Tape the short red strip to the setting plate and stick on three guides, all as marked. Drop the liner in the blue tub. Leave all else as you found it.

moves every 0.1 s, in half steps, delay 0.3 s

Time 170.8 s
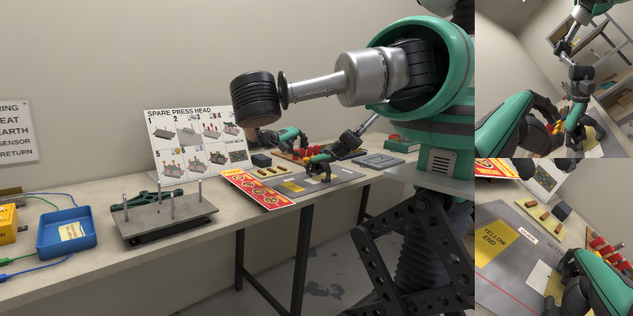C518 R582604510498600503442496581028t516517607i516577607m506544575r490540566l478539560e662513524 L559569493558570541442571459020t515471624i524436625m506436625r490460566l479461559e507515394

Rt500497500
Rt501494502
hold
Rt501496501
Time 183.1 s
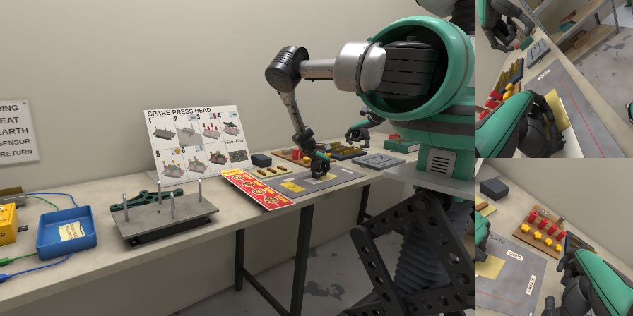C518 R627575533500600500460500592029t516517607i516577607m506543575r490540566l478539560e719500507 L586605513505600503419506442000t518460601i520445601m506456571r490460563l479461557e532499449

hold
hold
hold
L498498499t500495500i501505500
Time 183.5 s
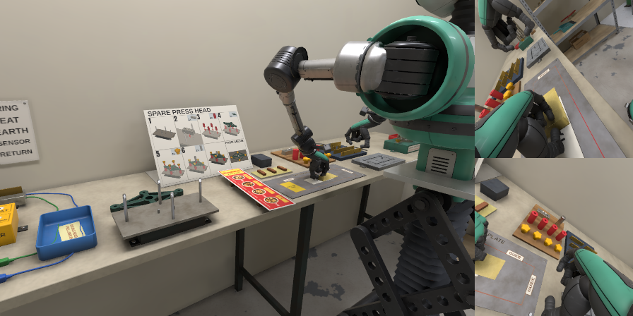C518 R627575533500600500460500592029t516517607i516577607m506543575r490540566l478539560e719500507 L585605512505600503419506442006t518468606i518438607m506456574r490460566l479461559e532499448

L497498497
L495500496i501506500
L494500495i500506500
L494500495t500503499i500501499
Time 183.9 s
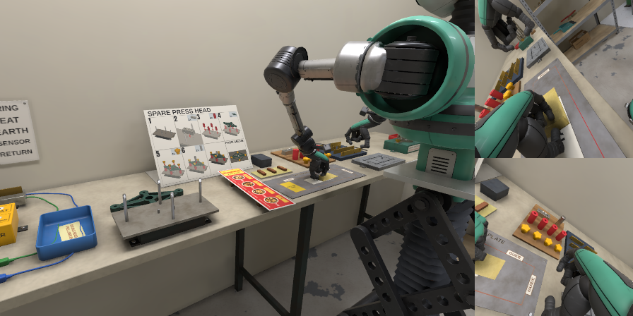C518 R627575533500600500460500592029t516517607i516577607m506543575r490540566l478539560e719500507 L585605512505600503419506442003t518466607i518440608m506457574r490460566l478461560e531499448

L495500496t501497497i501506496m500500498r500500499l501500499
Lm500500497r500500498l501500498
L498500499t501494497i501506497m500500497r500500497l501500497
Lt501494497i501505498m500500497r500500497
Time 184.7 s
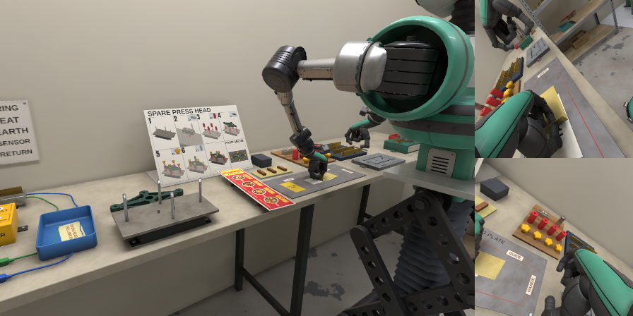C518 R627575533500600500460500592029t516517607i516577607m506543575r490540566l478539560e719500507 L584605511505600503419506442000t518462605i520449606m506457570r491460563l479461557e530499447

Lt501489495i501508495
L502498501t501488494i502509494r499499498
L503496503i502510494m500500499
L505494504t501487493l500500499
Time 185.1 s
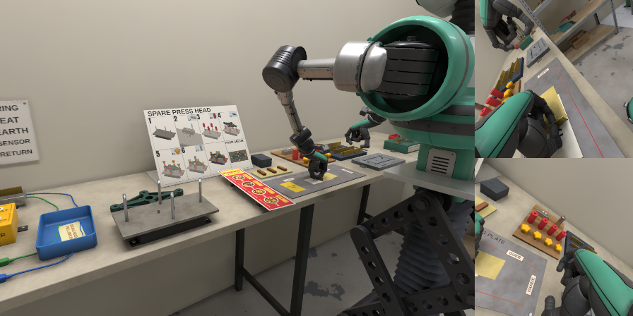C518 R627575533500600500460500592029t516517607i516577607m506543575r490540566l478539560e719500507 L584605511505600503419506442000t518462605i519449606m506456567r490459560l479460555e530499447

L506492505i502511492m500500499r500499499
L508490506t501486492m500500499l500499499
L508490506t502485490i503511491m500500499r500499499
hold
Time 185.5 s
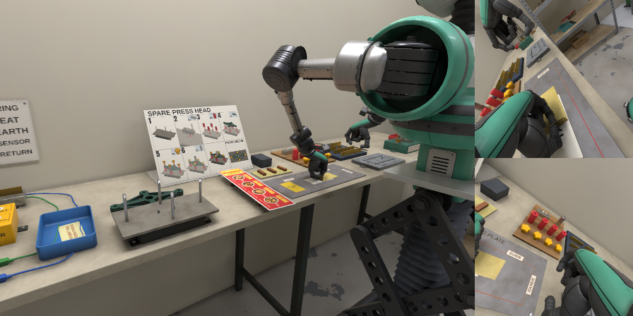C518 R627575533500600500460500592029t516517607i516577607m506543575r490540566l478539560e719500507 L584605511505600503419505442000t518462606i520450607m506456566r490458559l478460554e531498447

Lt502483490i503512491m500500499r500500499l501500499
hold
Lt502482489i503513490m500499498r500500499l500500499
L505498504
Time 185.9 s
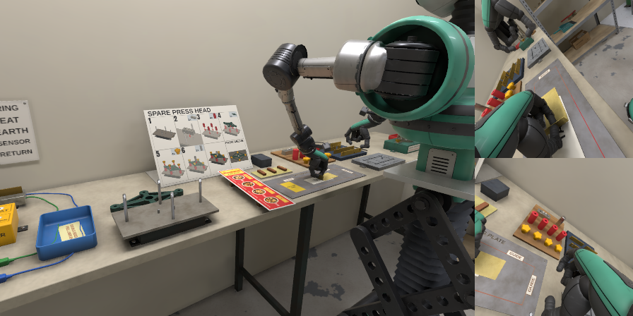C518 R627575533500600500460500592029t516517607i516577607m506543575r490540566l478539560e719500507 L584603511504600503419505442000t518463606i520451607m506456565r490457558l478459553e531498448

L503496503504500495500t502481488i503514489r500499499
L502492501506500490500
L502490501511500483500
L504488501515500479500
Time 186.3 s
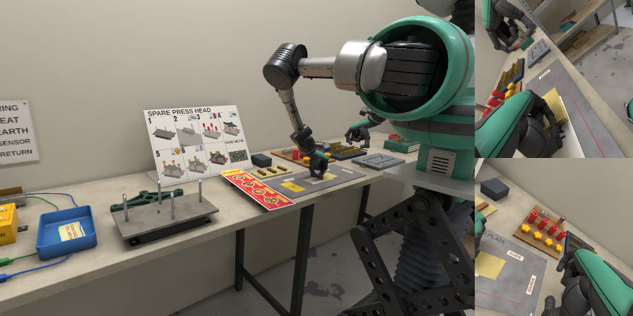C518 R627575533500600500460500592029t516517607i516577607m506543575r490540566l478539560e719500507 L584603512505600504419506442000t518463606i520451607m506455563r490457557l478459552e530498447

L504486501518500476500
L504484501518500473500
L504484501518500473500
L502484501518500476500
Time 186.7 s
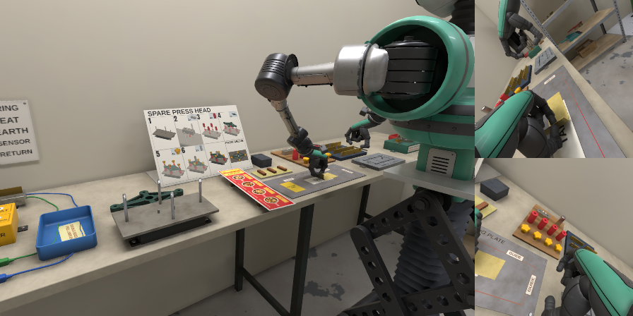C518 R627576533500600500460500592029t516517607i516577607m506543575r490540566l478539560e719500507 L585601512518597513421522443000t518462607i520451607m506455563r490457557l478459552e522508438

L500484500518500476500
L500484500518500476500
L500484500516500474500
L500484500515500479500
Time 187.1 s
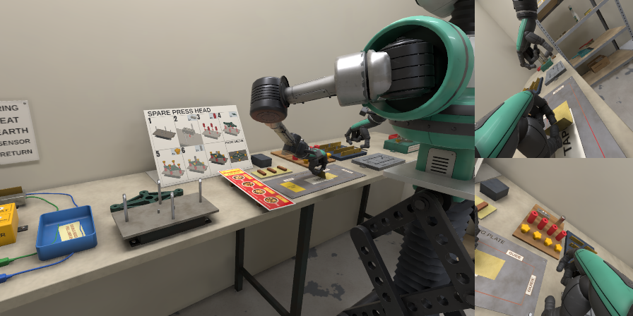C518 R628576533500600500460500592029t516517607i516577607m506543575r490540566l478539560e719500507 L587598513532592523425540446000t518462607i520450607m506455563r490457557l478459552e519518430

L498486499509500486500
hold
L502500501501500498500
hold
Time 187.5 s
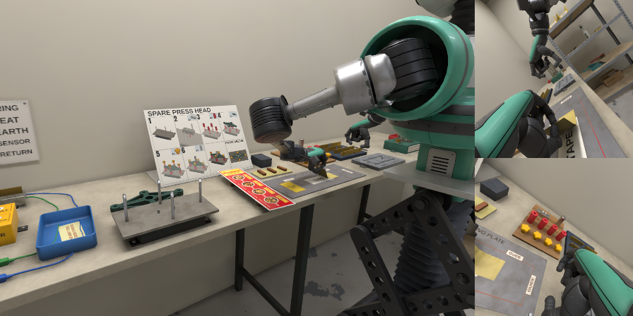C518 R627575533500600500460500592029t516517607i516577607m506543575r490540566l478539560e719500507 L587595513546582533433557452000t518462607i520450608m506455563r490457557l478459552e519531421

hold
hold
L502492501
L504486501501500498500
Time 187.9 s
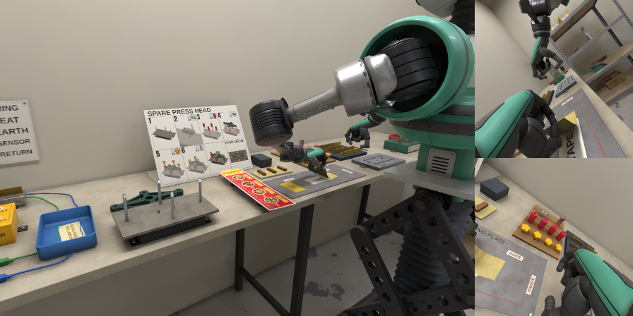C518 R627576533500600500460500592029t516517607i516577607m506543575r490540566l478539560e719500507 L587595514546582534434557452000t518462607i520450608m506455563r490457557l478459552e519531420

L506482502
L505480504
L505480504501500498500
L505482504
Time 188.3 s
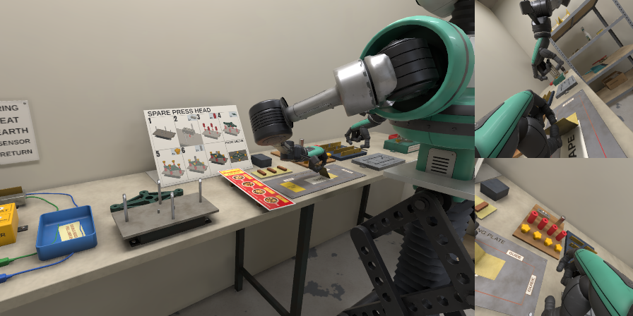C518 R627576533500600500460500592029t516517607i516577607m506543575r490540566l478539560e719500507 L588593514547581534434558452000t518462607i520450608m506455563r490457557l478459552e519531420

L505482504501500496500
L505482504
L505482504
L505482504501500498500
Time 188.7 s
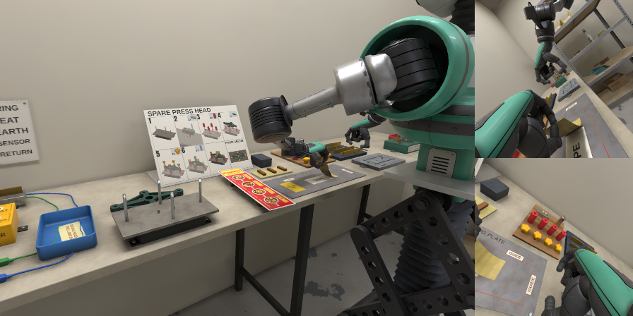C518 R627575533500600500460500592029t516517607i516577607m506543575r490540566l478539560e719500507 L589589515548581535435559453000t518462607i520450608m506455563r490457557l478459552e519529421

L503480503
L504482501501500498500
L506482502
L506484502501500498500
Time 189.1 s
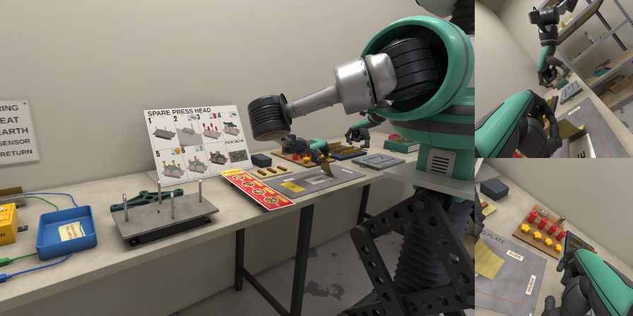C518 R627576533500600500460500592029t516517607i516577607m506543575r490540566l478539560e719500507 L590586516549580535436560453000t518462607i520450608m506455563r490457557l478459552e518528421

L503488503
hold
hold
hold
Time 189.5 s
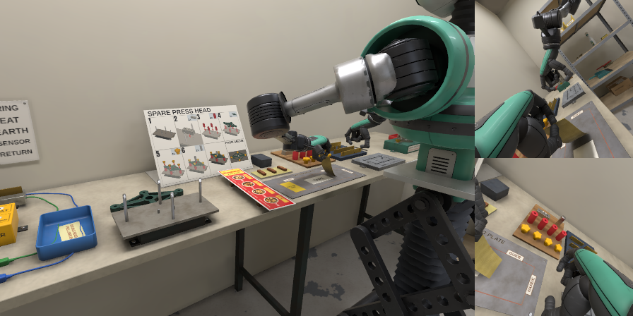C518 R627576533500600500460500592029t516517607i516577607m506543575r490540566l478539560e719500507 L591583516550579536436561453000t518462607i520450608m506455563r490457557l478459552e518527421

Rt500499501i500501502
Rt501495508i499507510 L501500498
Rt502487515i498517516
Rt499478515i499522514
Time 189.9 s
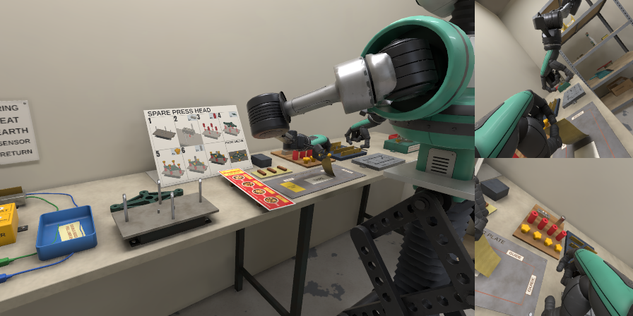C518 R627575533500600500460500592029t516517607i516578608m506543575r490540566l478539560e719500507 L591582516550579536436561453000t518462607i520450608m506455563r490457557l478459552e518527421

Rt498478509i501517507
Rt499484502
Rt500492499i501505499
Rt500497499i500503499
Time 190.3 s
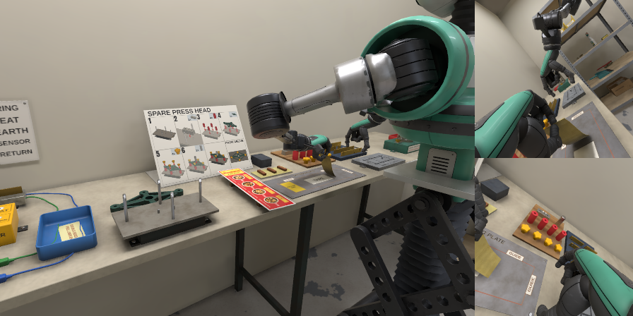C518 R627575533500600500460500592061t516496624i514601625m506543575r490540566l478539560e719500507 L591582516550579536436561453000t518462607i520450608m506455563r490457557l478459552e518527421

hold
Rt499499500
hold
hold
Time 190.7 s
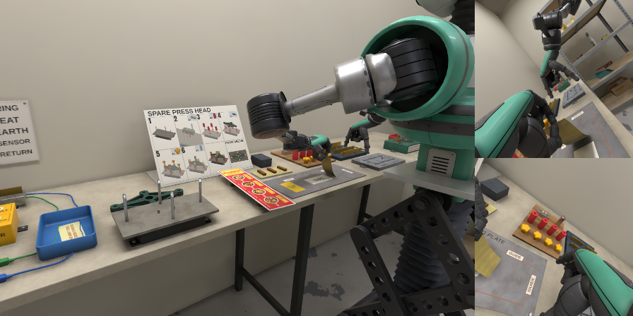C518 R627575533500600500460500592071t516488623i515606624m506543575r490540566l478539560e719500507 L591582516550579536436561453000t518462607i520450608m506455563r490457557l478459552e518527421

Rt500512502i500489502 L485510490504504495500
Rt500517502i500483502 L468522479508506491500i504515487m500500499r500500499l500499499
Rt500516501i500484501 L459534474506506490500
Rt500511500i500488500 L464534475504504493500
Rt500510500i500489500 L468536479
Rt500513500i500488500 L474538481500502500500
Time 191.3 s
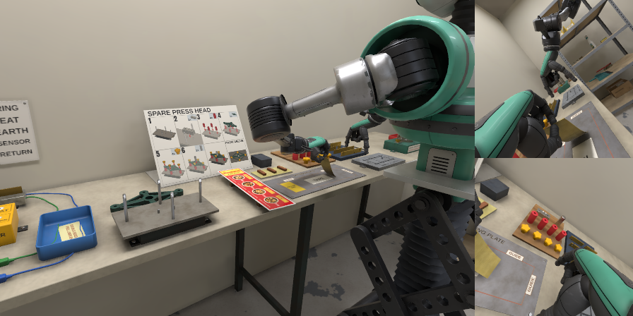C518 R628576533500600500460500592053t515500625i515593626m506543575r490540566l478539560e719500507 L587585514554576537437565457000t518462607i519450608m506455563r490457556l478458551e518531417

Rt500512500i500488500 L479536485
Rt500510500i500488500 L483532489499500504500
Rt500509500i500488500 L486530491498500506500
Rt500509500i500488500 L489526491
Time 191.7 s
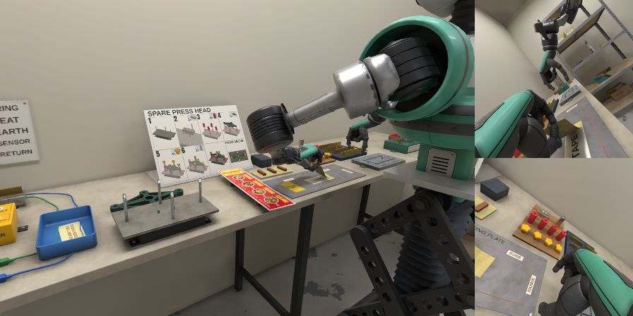C518 R627575533500600500460500592035t515511625i515580626m506543575r490540566l478539560e719500507 L582591510556574537438567458000t518462607i519450608m507455562r490457556l478458551e518534414

Rt500510500i500488500 L492516494
Rt500511500i500494500 L498506496499500502500
Rt500503499i500496499
Rt501513496i502485495m500500498r500500499l501501498
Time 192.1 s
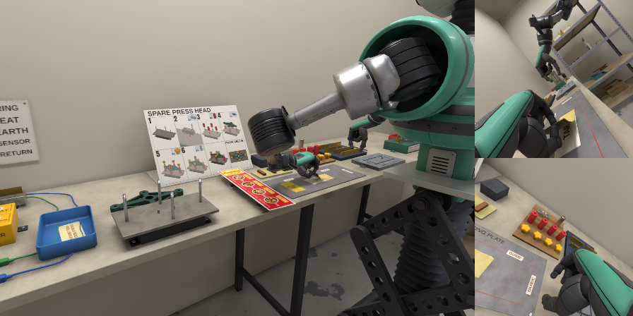C518 R627575533500600500460500592016t515523625i515566626m506543575r490540566l478539560e719500507 L578598508554576536436565458000t518462607i519450608m507455562r490457556l478458551e519536414

Rt500504500i500499500m500500499r500500501l501500500
Rt501507498i501495498r500500499l501500500
Rt501513495i502489495m500500497r500501498l500500498
R502498501t500497501i500503501m500500501r500500501l500500501
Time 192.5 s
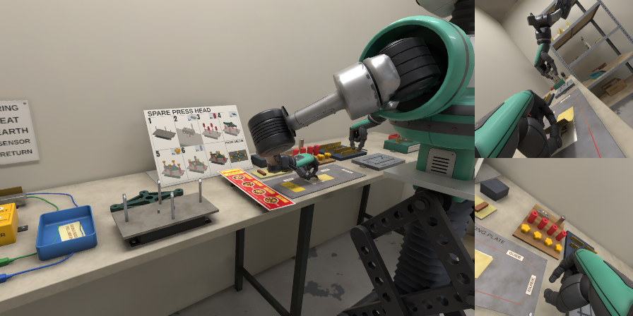C518 R627575533500600500460500592002t515533624i516556625m506544574r490540566l478539559e719500507 L578599507553577535436564458000t518462607i519450608m507455562r490457556l478458551e519536414

Rt500504499i500497499m500500499r499500500l500500499
Rt500498501i500503501m500500497r500500497l500501498
Rt500498501i499505501m500500501r500500501l500500501
Ri499506502
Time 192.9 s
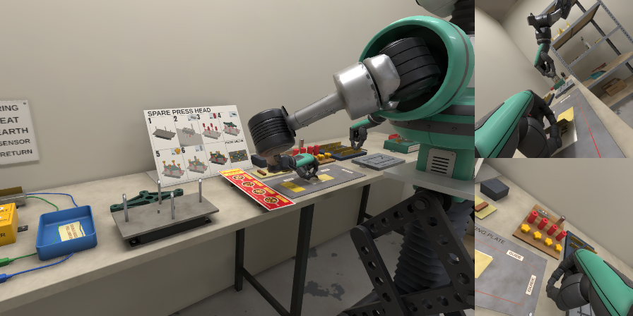C518 R628575533500600500460500592000t515539623i517552624m506543573r490540565l479539559e719500507 L578599507553577535436564458000t518462607i519450608m507455562r490457556l478458551e519536414

Rm500500502r500500502l500500502
R494502498500494500500m500500501r500500501l500500501
R485506493500478500500 L498500499500498500500
R478510489500466500500 L497500497500496500500
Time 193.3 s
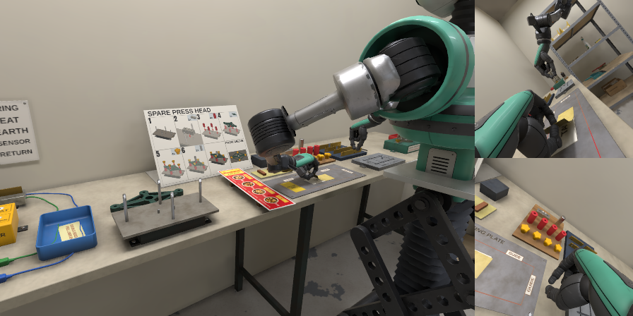C518 R628575533500600500460500592000t515537624i516557625m506543574r490540566l479539559e719500507 L578599507553577535436564458000t518462607i519450608m507455562r490457556l478458551e519536414

R476510488502462501500 L497502497500494500500
R475510487502462501500 L497502497
R473510488500462503500 L498502496500496500500
R473512488499462502500 L498500496500496500500
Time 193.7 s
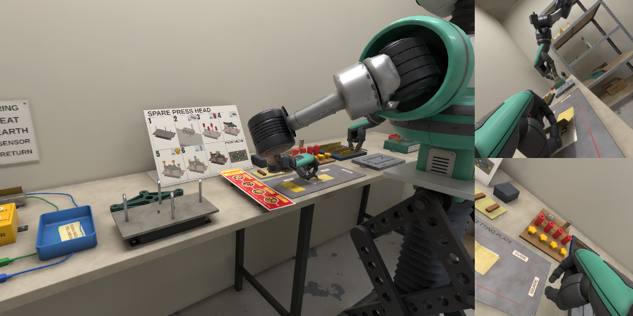C518 R625577532500600500446500584000t515536624i516558625m506543574r490540566l478539560e719500508 L578599507553577536437564457000t518462607i519450608m507455562r490457556l478458551e519536412

R475512489500462500500
R476510488500462500500
R475510489500462503500 L500500500
R475510489500462503500
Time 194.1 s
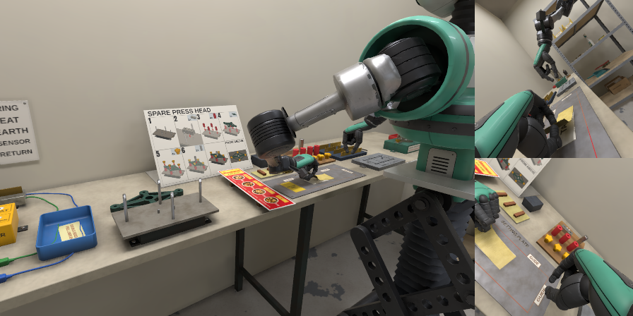C518 R620579530499600500428499570000t515536624i516558625m506543574r490540566l478539560e718500508 L578599507552577537438564455000t518462607i519450608m507455562r490457556l478458551e519536411

R475510489500462500500
R475510489500462500500e480502514
R475510487499462502500e480502514
R475512487499462502500e476502516
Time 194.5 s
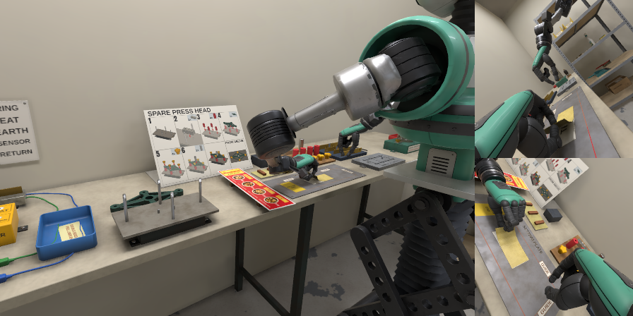C518 R614581527499600500411499545000t515536624i516558625m506543574r490540566l478539560e714500511 L577599506552577538438564455000t518462607i519450608m507455562r490457556l478458551e519536411

R475510489502462501500e472498518
R475510489502462501500e473504517
R475510489502462501500
R475512489500462500500
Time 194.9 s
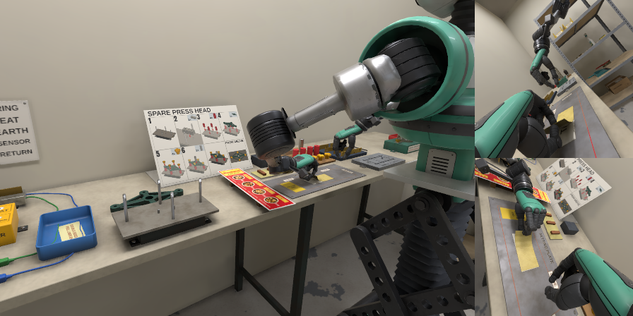C518 R609584525498600499402499520000t515536624i516558625m506543574r490540566l478539560e709500515 L578599507552577538438564455000t518462607i519450608m507455562r490457556l478458551e518536411

R475510489500460500500
R475510489500460500500
R475510487500462503500
R475510487500462503500
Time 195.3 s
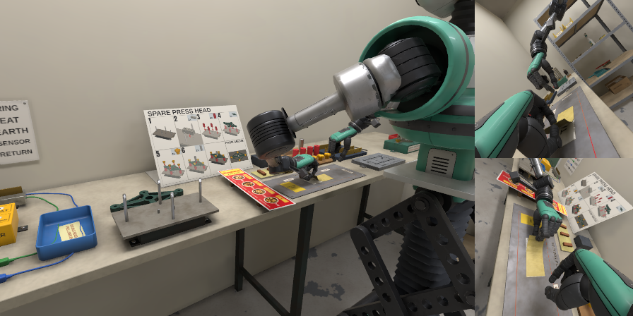C518 R604586523498600499400498494000t515536624i516558625m506543574r490540566l478539560e703500518 L577599507552577538438564455000t518462607i519450608m507455562r490457556l478458551e519536411

R476512488500462500500
R475510489500460500500
R473510488500460500500
R479508490500470503500
